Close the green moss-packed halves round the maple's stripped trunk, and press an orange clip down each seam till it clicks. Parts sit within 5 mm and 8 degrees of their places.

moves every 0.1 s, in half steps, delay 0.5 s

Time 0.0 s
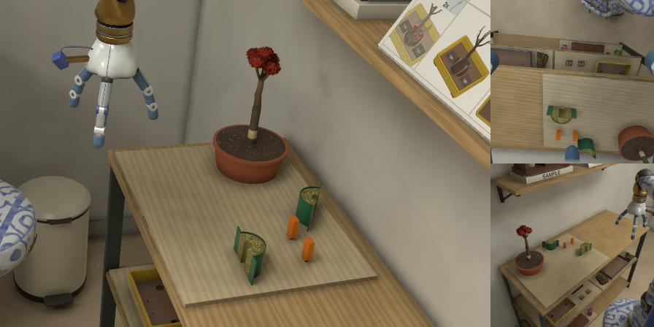C530 R465669565500600500506500600142t500418647i571541647m429541647e389624586

hold
R500494500
R500480500e500482500
R500464500e500464500
R500454500e500456500
R500450500e502458500
R500454500e502460500
R500462500e500460500
R500474500e496460500
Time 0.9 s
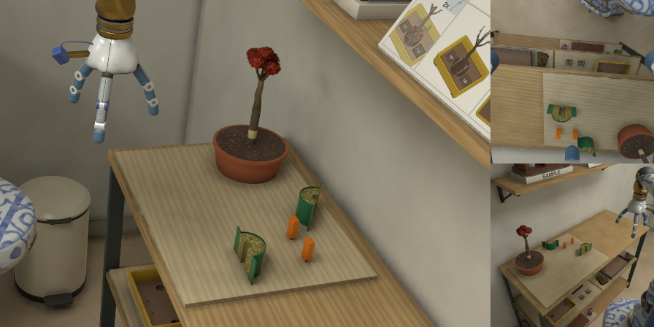C530 R465664565500600500506500600142t500418647i571541647m429541647e389620586

Re496476500
hold
hold
hold
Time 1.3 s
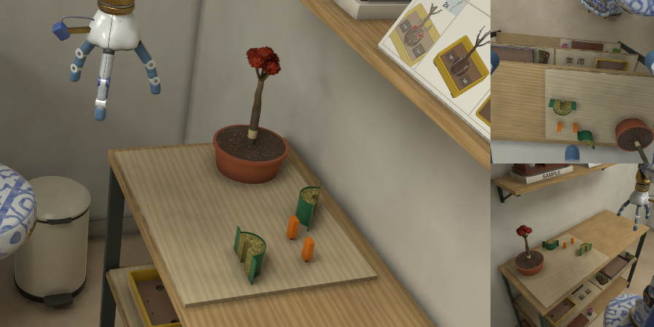C530 R465654565500600500506500600142t500418647i571541647m429541647e390611586

hold
B501500500
B505501500
B513503500
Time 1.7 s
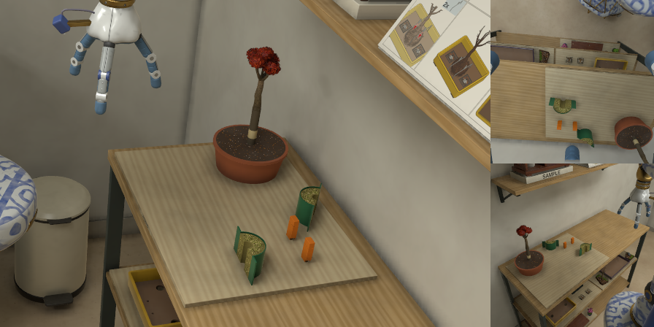C530 R465653565500600500506500600142t500418647i571541647m429541647e389608586

B522505500
B530507500
B535509500
B539510499
B542510499
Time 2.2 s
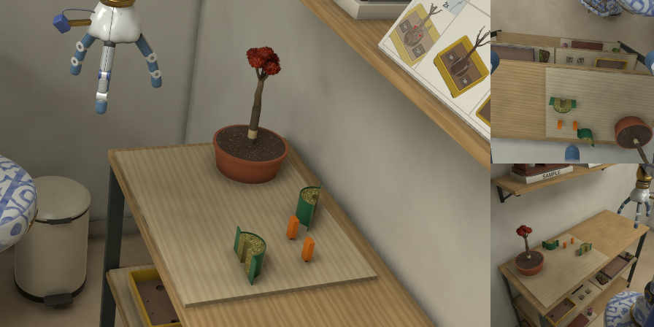C530 R466653565500600500506500600142t500418647i571541647m429541647e392608587

B542509500
B539509500
B535508500
B529507500
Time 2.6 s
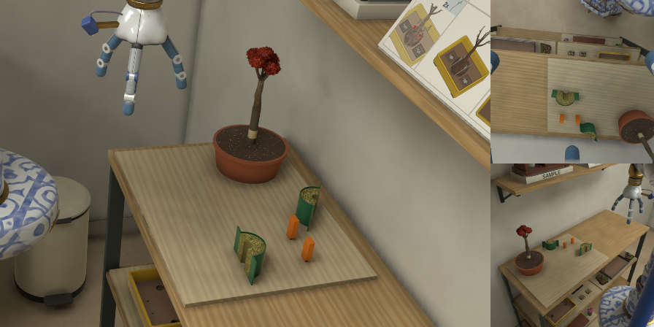C530 R480653568500600500506500600142t500418647i571541647m429541647e407608589

B523505500
B515503500
hold
hold
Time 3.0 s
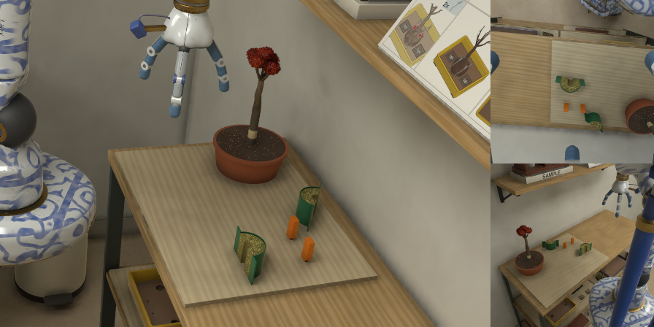C530 R499653571500600500506500600142t500418647i571541647m429541647e425608592

hold
hold
hold
R502504500500510502500t500505500i495497500m505497500
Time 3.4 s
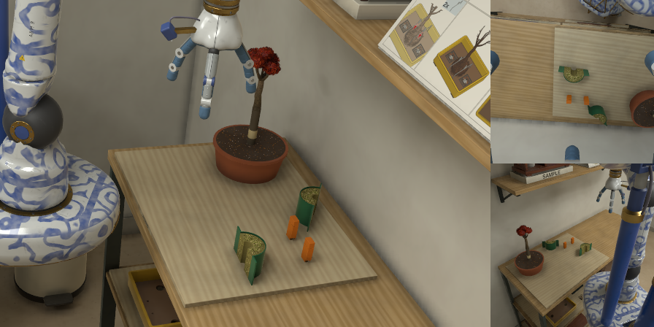C530 R508653573500600500506500600142t500418647i571541647m429541647e432608594

R504510502500522502500t500511500i491495500m509495500
R513524507498538504500t500511500i490494500m510494500
R523540512495552506500t500509499i491495499m509495499
R533556515495558506500t500507500i491495500m509495500
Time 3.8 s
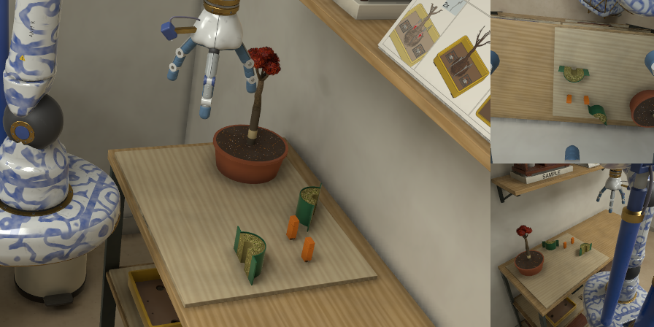C530 R507653573500600500506500600142t500418647i571541647m429541647e431608593

R538570518496560504500t500505500i490494500m510495500
R542578522496560504500t500506500i496498500m504498500
R544584524494558503500t500507500i496498500m504498500
R548586523494558503500t500508500i497498500m503498500
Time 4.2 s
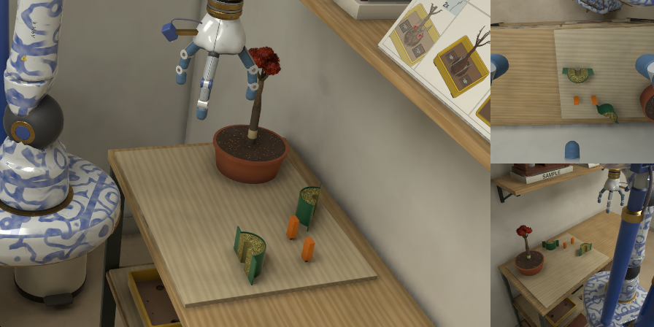C530 R509657574497600499528502596124t500430647i561535647m439535647e435609593

R548586523494560503500t500505501i487492500m513492500
R548586523492560503500t500497500i499499500m501499500
R548586525490558503500t500501500i501501500m499501500
R548584525490558501500
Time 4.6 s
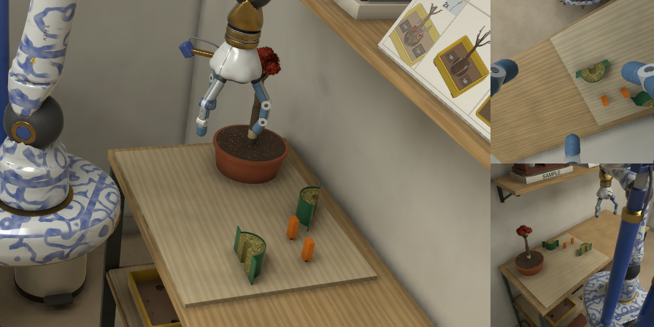C530 R518673578492600497567507574105t500438647i552530647m448530647e445610593

R548582523490560501500
R546582523490560501500
R546580523488558501500
R546578523486558501500
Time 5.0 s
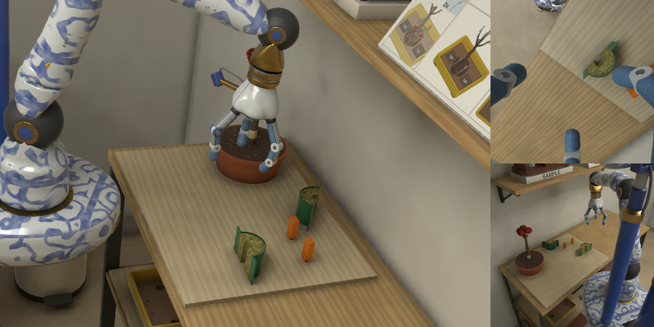C530 R530695584486599495594515531095t500441647i547527647m453527647e460615593

R544578520486558501500
R544578522486558501500
R542574522486554501500
R532556517490542499500
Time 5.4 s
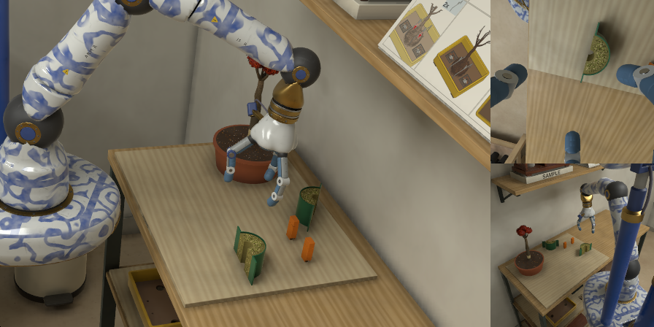C530 R539711588482598494598517490095t500444647i548528647m452528647e476624597

R521536510492528499500
R510516503496514500500
R504504502
hold
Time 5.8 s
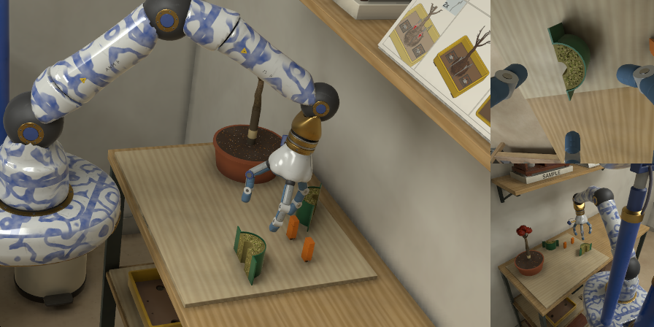C530 R549729593477597492584516447095t500444647i548528647m452528647e491638603

hold
hold
R490516495
R481534490
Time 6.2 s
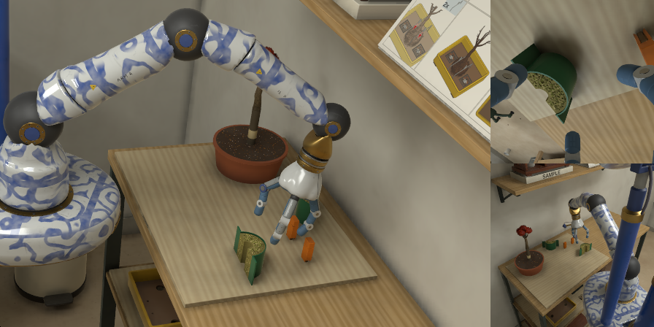C530 R553736595475596492572513432095t500444647i548528647m452528647e495643604

R479540488500500498500
R481538488
R485532492
R488526495
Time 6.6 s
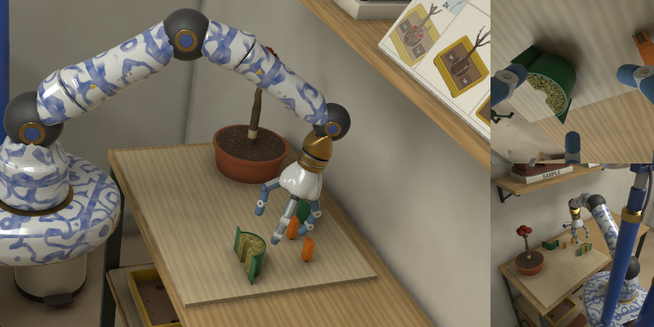C530 R552738595475597492573513432095t500444647i548528647m452528647e494643604

R490516497
R490508497
hold
hold
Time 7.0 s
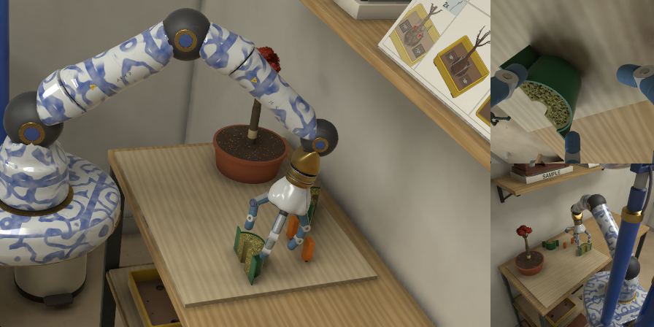C530 R548746593476597492573513432095t500444647i548528647m452528647e494643604

hold
Rt500507500m504497500
hold
Rt500507500m504497500
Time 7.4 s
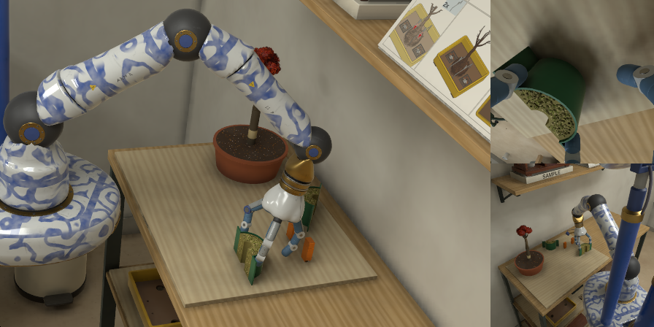C530 R546748592476597492573513432095t500444647i548528647m452528647e494643604

Rt500507500m504496500
hold
Rt500507500
hold
Rt500507500
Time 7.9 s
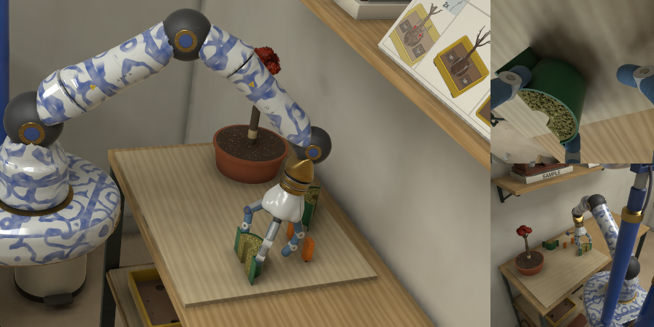C530 R546748592476597492573513432091t500449647i548528647m454528647e494643604

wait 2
R500486502
R499470508500504500500
R499456530500512498500
R501450556500522498500
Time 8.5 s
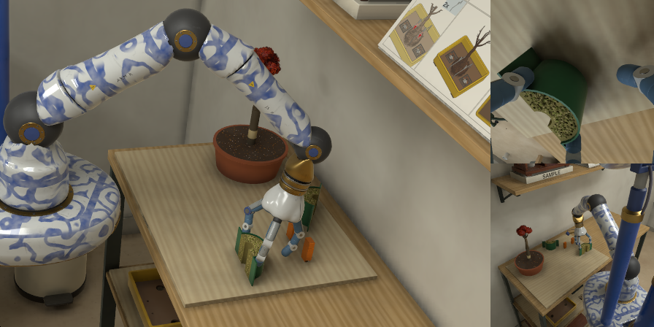C530 R546748592476597492573513432090t500451648i548528647m453529647e494643603

R502456583502526500500
R502468599502528500500
R504474605502530500500
R504476607502532500500
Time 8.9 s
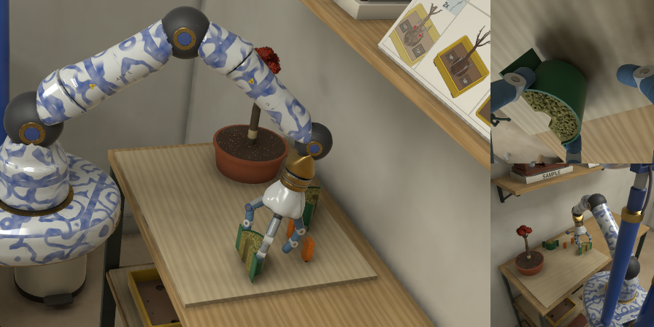C530 R546744594476597493571513431090t500451648i548528647m453529647e492640605

R506478607502534502500
R508480607504534502500
R508482605504538502500
R508484605504542504500
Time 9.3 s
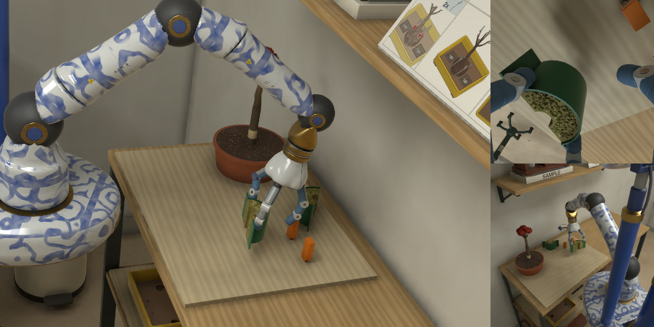C530 R547735613476597498556513418090t500451648i548528647m453529647e489638612

R510486605504544504500
R510490605503546506500
R510494605505548509500
R510498601505548509500
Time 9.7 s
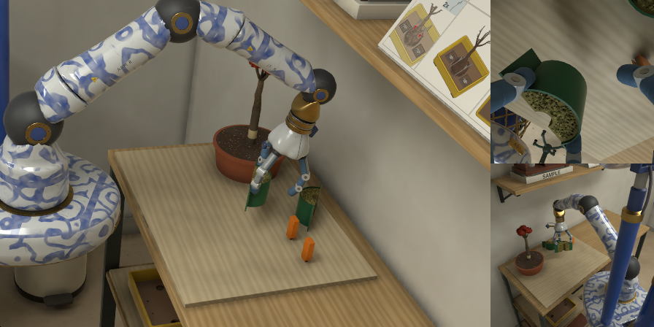C530 R548730637475597506532514406090t500451648i548528647m453529647e489642620

R507500577503538508500
R505502553503524506500
R504500524504512502500
hold
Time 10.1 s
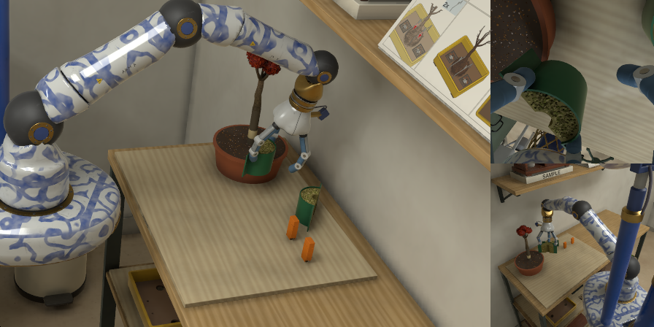C530 R550728661475595517498517401090t500451648i548528647m453529647e491649628

hold
hold
R493502511
R486506523500500498500
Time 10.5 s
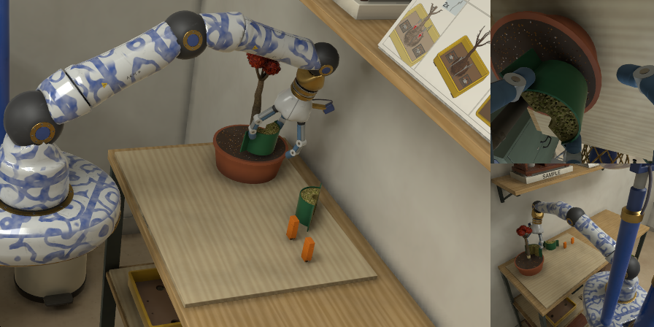C530 R552728677474593525472518406090t500451648i548528647m453529647e493655632

R481510526
R484512523502500498500
R486512517
R489510511
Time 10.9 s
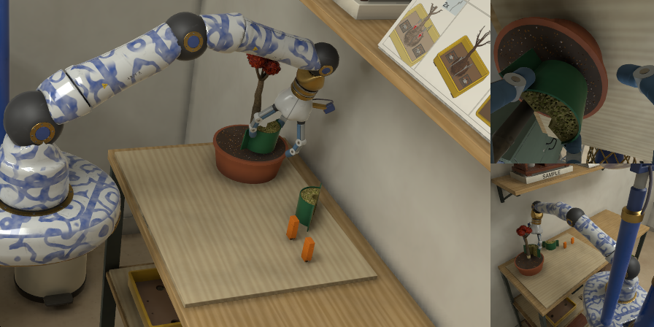C530 R552728677474593525472518406090t500451648i548528647m453529647e493655632

hold
hold
hold
R500500500t500501499m504496500
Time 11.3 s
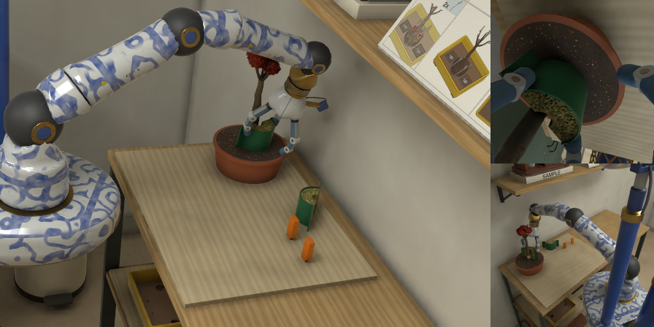C530 R548730682476593526473519406090t500451648i548528647m453529647e491653635

Rm501499500
Rt500499500m499500500
Ri501501500m499501500
R502496496t500499500i502501500m498501500
R509490491500498500500t500498500i502501500m498501500
R520476482500496498500i501500500
R527466472501494494500t500496500i499499500m500499500
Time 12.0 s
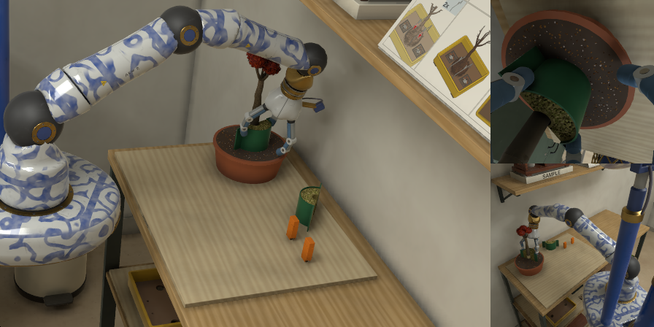C530 R547731683475593526472519406091t500450647i548528647m452530647e490653635

R525470468502482484500t500496500m501498500
R521478468503466472500m502498500
R515490467501456466500t500499499
R512500463498450464500m501499500
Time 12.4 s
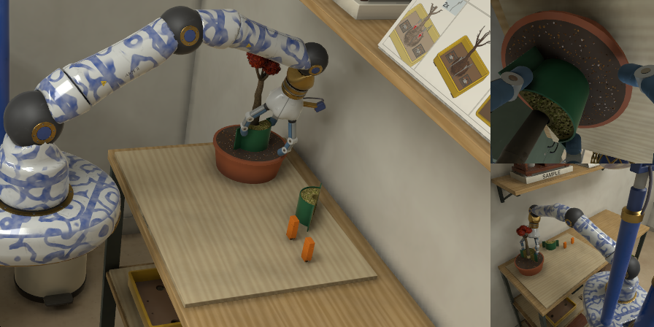C530 R548730682475593526474519406095t500448647i549529647m450531647e491654634

R510510459494448463500
R508514459492448463500m500499500
R506516458487448465500
R504520458483448468500
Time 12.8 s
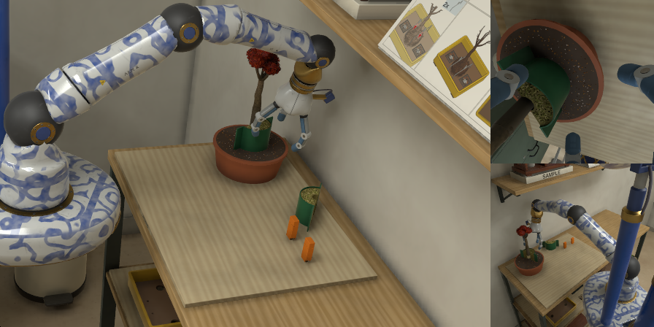C530 R554724675486596524495524403096t500444647i549528647m451529647e488647630

R504522460479446472500
R504522460476446474500
R501522464474448477500
R501522466470448479500
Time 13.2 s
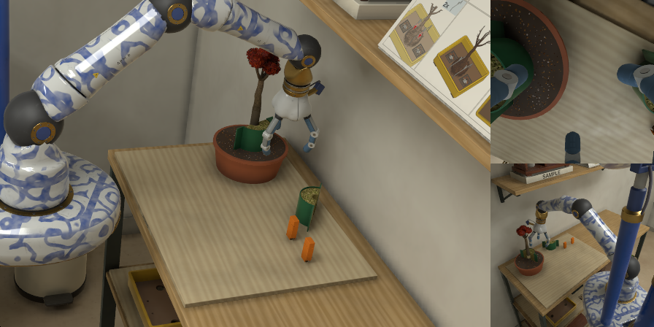C530 R557727666505598518539514409096t500445646i548528647m451528647e482637627

R501522468468448483500
R501520470467454485500
R500516476473466489500
R499512486480476494500
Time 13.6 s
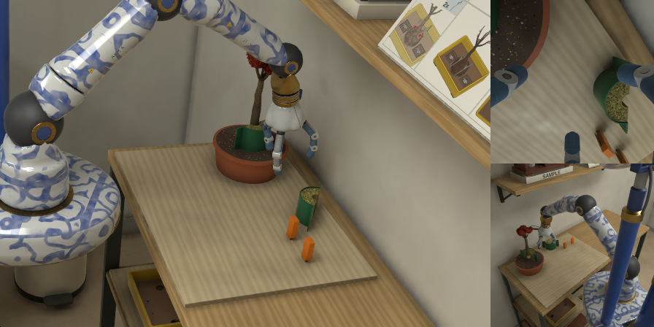C530 R558732657521598507573489432096t500445646i548528647m451528647e478633627

R501506492
R500502496498498500500
hold
hold
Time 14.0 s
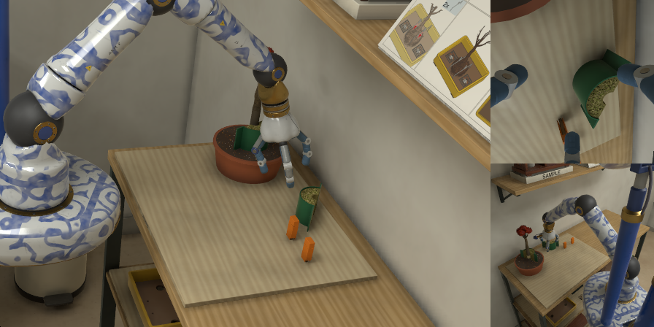C530 R559737650533594494589467468096t500445646i548528647m451528647e475632630

R515514495
R529530489
R536536485
R531534487
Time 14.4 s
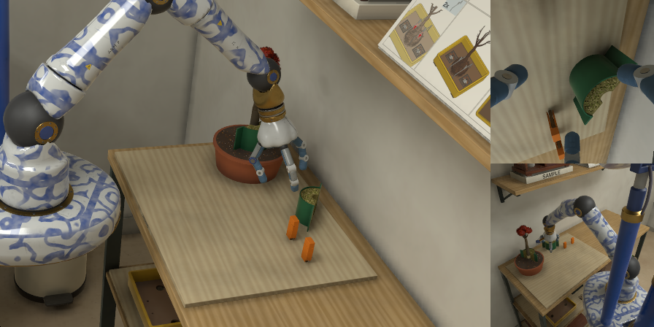C530 R559738648535593491590464477096t500445646i548528647m451528647e475633630

R521530492
R513526495
R510516497
R508508497
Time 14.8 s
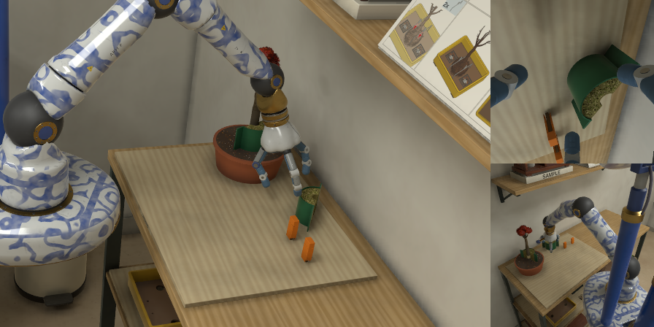C530 R563742646535593491590464477096t500445646i548528647m451528647e480637631

R506502499
hold
hold
hold
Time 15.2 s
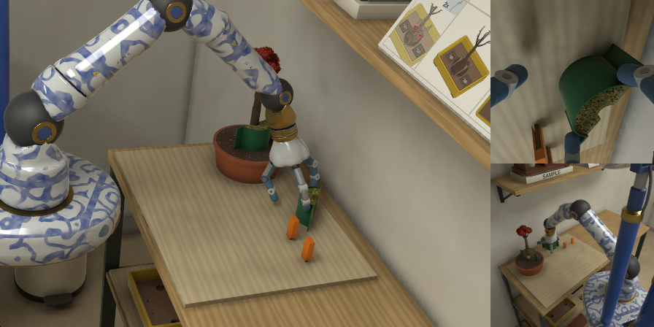C530 R568749645535593491590464477096t500445646i548528647m451528647e484642631

Ri492495500m508495500
hold
Ri492495500m508496500
Ri491497500m509497500
